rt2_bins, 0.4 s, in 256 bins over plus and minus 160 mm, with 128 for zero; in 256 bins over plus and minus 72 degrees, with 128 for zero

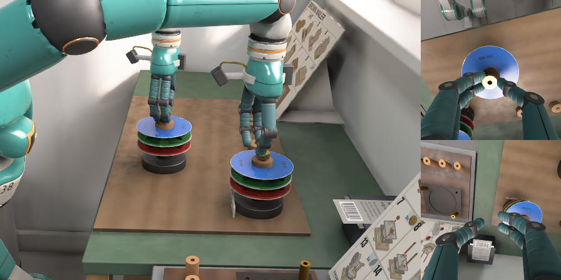R 609 -94 197, 0 0 -100, -29 96 0, 23, tips 0 -20 146, 12 20 146, -12 19 146. L 416 159 135, 0 -1 -100, 16 99 -1, 19, tips 0 19 146, 12 -18 147, -12 -18 147. Base. Camera 571 -882 567, -5 90 -43, 100 7 5

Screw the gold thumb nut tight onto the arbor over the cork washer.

0 128 128 128 128 128 128 209 128 128 128 128 128 128 128 128 128 129 128 128 128 128 50 249 128 124 126 128 131 127 128 131 127 128 128 128
